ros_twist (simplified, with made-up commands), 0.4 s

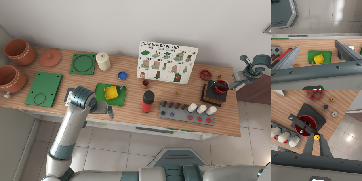R 571 -225 883, 0 0 -100, 17 -99 0, 19. L 363 563 994, 0 0 -100, 0 100 0, 128. Base. Camera 140 375 1827, 40 0 -92, -1 -100 0

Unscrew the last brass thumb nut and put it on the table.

right_twist: {linear: {x: 0.000, y: -0.001, z: 0.002}, angular: {x: 0.00, y: 0.00, z: 2.02}}
right_gripper: {position: 0.000}
left_twist: {linear: {x: 0.000, y: 0.000, z: 0.000}, angular: {x: 0.00, y: 0.00, z: 0.00}}
left_gripper: {position: 0.128}
cmd_vel: {linear: {x: 0.000, y: 0.000}, angular: {z: 0.000}}
